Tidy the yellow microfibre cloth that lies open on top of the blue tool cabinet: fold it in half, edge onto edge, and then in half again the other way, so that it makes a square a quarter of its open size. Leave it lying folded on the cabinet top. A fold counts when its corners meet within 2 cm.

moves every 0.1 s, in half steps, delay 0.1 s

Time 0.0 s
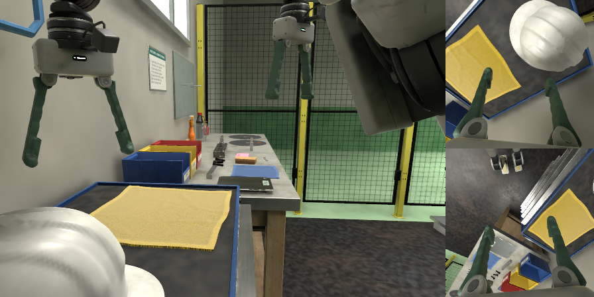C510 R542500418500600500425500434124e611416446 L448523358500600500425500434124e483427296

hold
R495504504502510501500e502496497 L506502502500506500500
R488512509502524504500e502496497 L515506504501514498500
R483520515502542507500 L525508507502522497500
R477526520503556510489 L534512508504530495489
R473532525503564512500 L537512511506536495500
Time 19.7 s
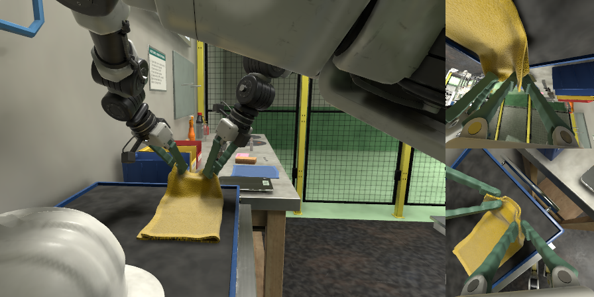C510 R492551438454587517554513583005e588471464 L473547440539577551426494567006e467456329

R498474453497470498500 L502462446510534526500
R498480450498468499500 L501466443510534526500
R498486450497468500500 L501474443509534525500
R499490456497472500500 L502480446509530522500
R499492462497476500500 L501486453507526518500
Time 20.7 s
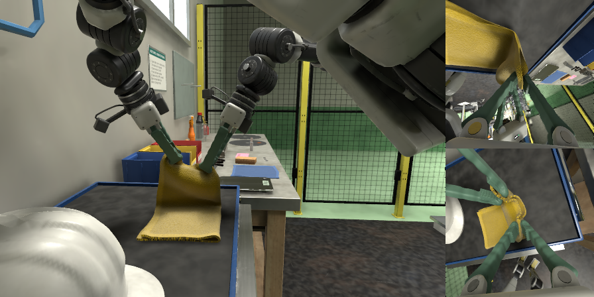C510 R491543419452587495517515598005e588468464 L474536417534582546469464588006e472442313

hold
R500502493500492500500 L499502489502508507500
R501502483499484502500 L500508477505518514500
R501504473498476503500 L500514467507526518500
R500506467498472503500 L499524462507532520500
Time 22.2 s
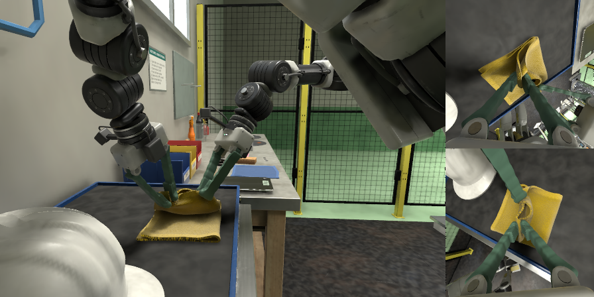C510 R491555399454579459448514585004e590482469 L473556392524590536559457568006e474438305

R502518474499490504500 L498526473501510506500
R501514478 L497522478500502503500
R501506488 L498514486
hold
hold
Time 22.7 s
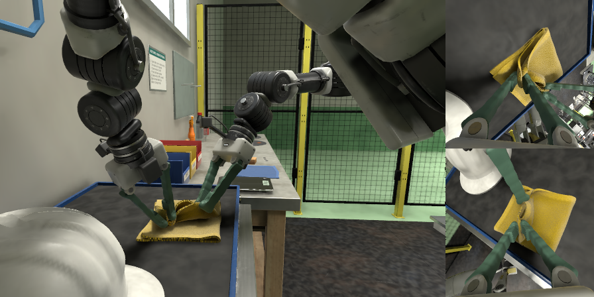C510 R491559394455578456443513581004e589485467 L473562386523590536565458563006e473440303

L497500500
hold
R501500498
R502498494 L498498499
R501496488 L497496498
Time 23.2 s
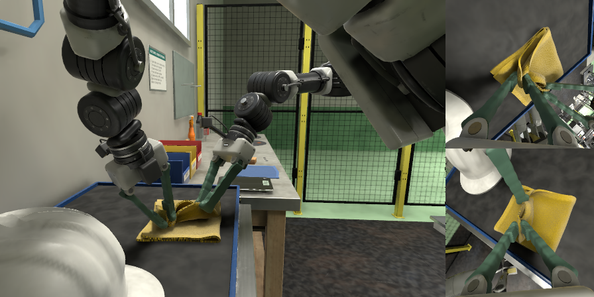C510 R491559393455578456443513581004e589485467 L473562386523591536565458563006e474440303

R501496483 L498496496
R501498483 L498498496
R501498488
hold
hold
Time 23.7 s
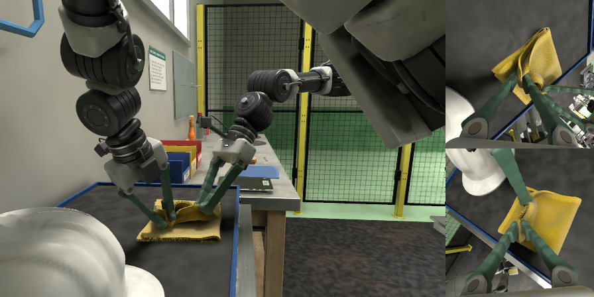C510 R491558390454578456444513582004e587485465 L473561385523591536565458563006e474440302

hold
R503498500500500500510 L498498499500500500508
R502496497500500500518 L497494498500500500516
R505496494 L494494495
R506496492500500500511 L492494494500500500512
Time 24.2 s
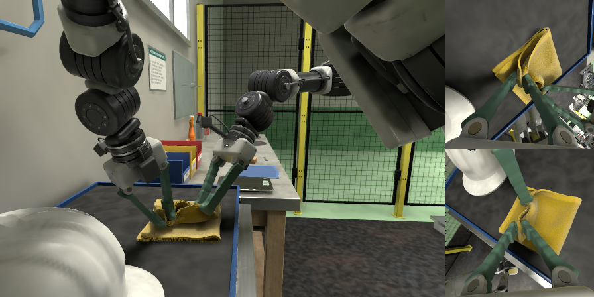C510 R492558390454578456444513582019e587485466 L473561385523591536565458563017e474439301

R510498487 L487496490
R513498480 L484496485
R517496475 L483494482
R518488476 L483490482
R520472480 L480476480
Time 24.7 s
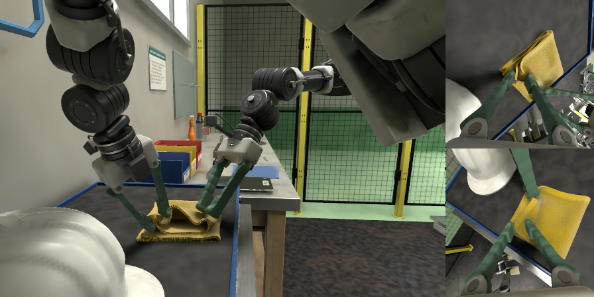C510 R495557385454578456444513582025e587484465 L469559381523591536565458563024e475439297

R523458483500500500508 L476462476499500502509
R530442493 L476448472491500505500
R537430508500500500526 L479438469483500509527
R539428528 L480432470479500514500e540442513
R542436537500498497528 L482432468477500513534e534456506
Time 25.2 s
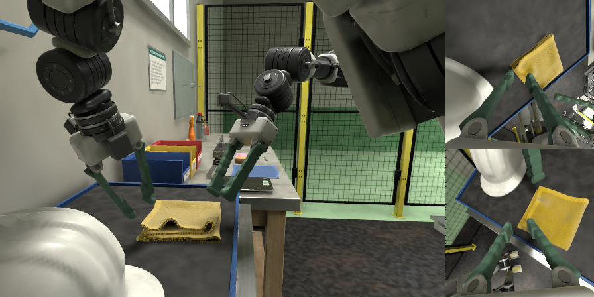C510 R503542383454577457444512582046e592475471 L462546373518594529567467566040e483428295

R542444540 L481436465477500513500e524470501
R538454542500500500513 L481444463479500511511e520478500
R532468537500500500500 L486458469483500509500e512488501
R525480527 L490470480487500507500e504496501
R510488513 L493486490
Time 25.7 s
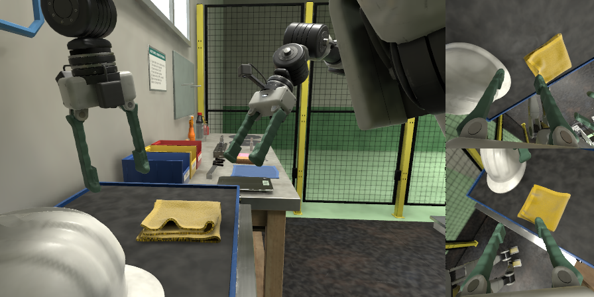C510 R513529394454577457444512582072e602468480 L458531365508599512569486571072e487424293

R502498504
L498502499
hold
hold
hold
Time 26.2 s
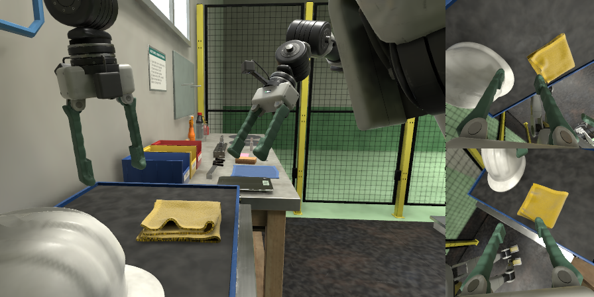C510 R514529395455578456443513582072e603468480 L458530364507599510570488571072e487424294

hold
R501500498 L501500498
hold
hold
hold
R493508492508492509500
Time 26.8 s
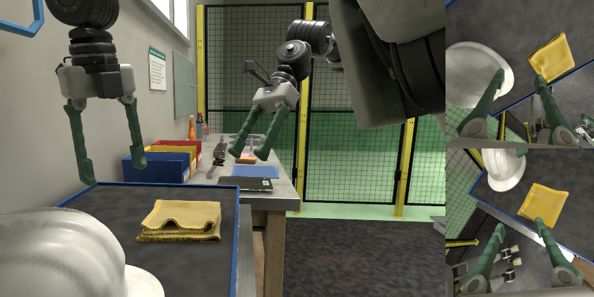C510 R515529395455578456443513581072e603468480 L458530364507599510570488571072e487424294

R487518485515484519490
R482530474525476530500 L500500500
R482536468533470536479
R480540464539468538500
R481542465541468539479
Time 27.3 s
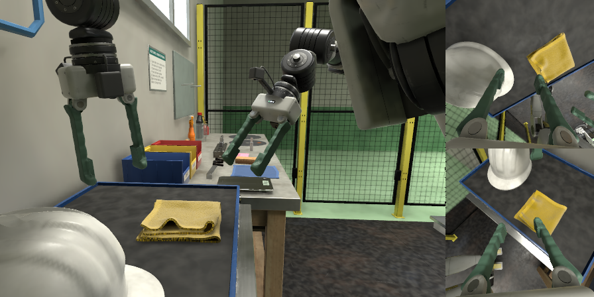C510 R510536389445575463429481568054e597469475 L458530364507599510570488571072e487424294

R480544467542468537500
R482542471540470533500
R488526483527482521500e480516477
R496508495e492528497
Re500536507
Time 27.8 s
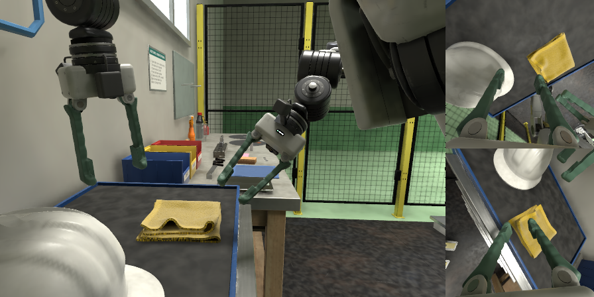C510 R506545382433569472426444537040e591473469 L458530364507599510570488571072e487423294

R500502500502498501493e500542510
R491518495517490511500e489544491
R481536488533480523500e481532475
R478540486531482522500e483536479
R481532493520490513500e490548487
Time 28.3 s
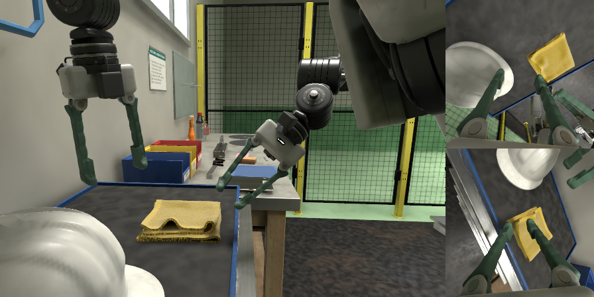C510 R503550380429566476430432520033e588483466 L458530364507599510570488571072e487423294

R488520499e497540498
Re500516500
R499500502500500500500
hold
hold
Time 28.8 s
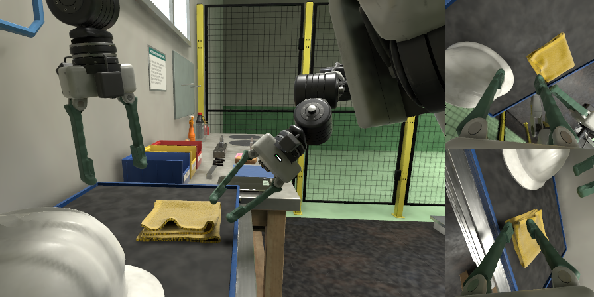C510 R501553380427565477432428514033e588488466 L458530364507599510570488571072e487423294

R492510501
R480520503500500500497e498526496
R476526502e500538497
R478526503e503544500
R483520502e503532500
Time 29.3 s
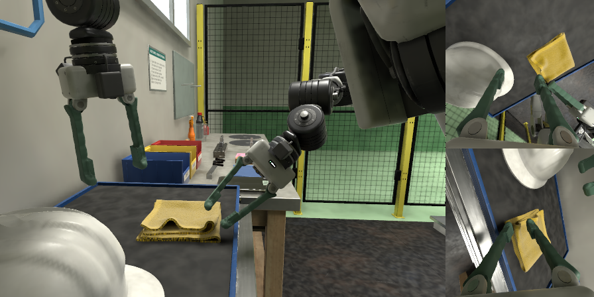C510 R497558380427565477432428514030e587495465 L458530364507599510570488571072e487423294

R489512501499500502482 L500500500
R494506501
R497504500500500500478
R497502500
hold
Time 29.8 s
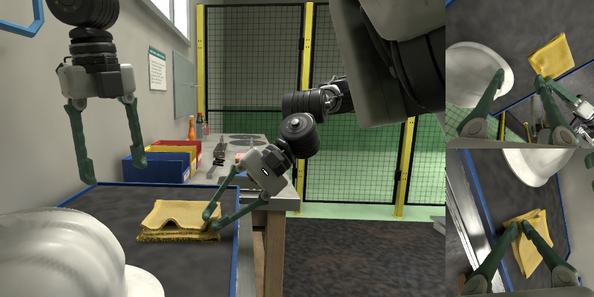C510 R495560381427564477432428514005e588498465 L458530364507599510570488571072e487423294

hold
hold
R500492497501500506500
R499486494501500511500
R499486492503500515500
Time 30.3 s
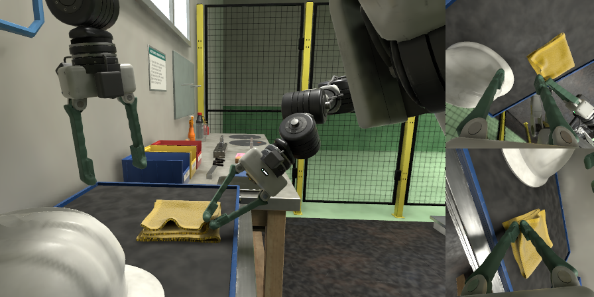C510 R495559380425562477434426514003e588498465 L458530364507599510570488571072e487423294

R500492490503500515500
R499500489503500515500
R500508490504500518500
R500514493503500515500
R501516498503500510500
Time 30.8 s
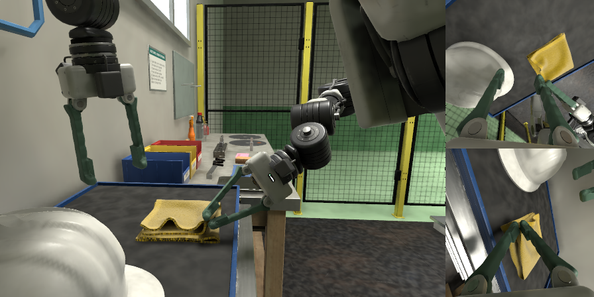C510 R495559378417552480445417512003e588501465 L458530364507599510570488571072e487423294

R500510500501498506500
hold
hold
hold
hold
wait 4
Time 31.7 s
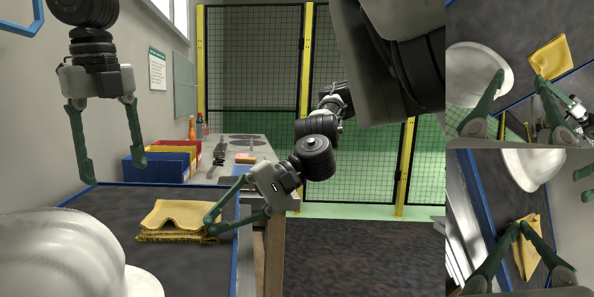C510 R495561378415549479448415511003e589502465 L458530364507599510570488571072e487423294

R507500500
R513498500
R516500499
R516502499
R510502500
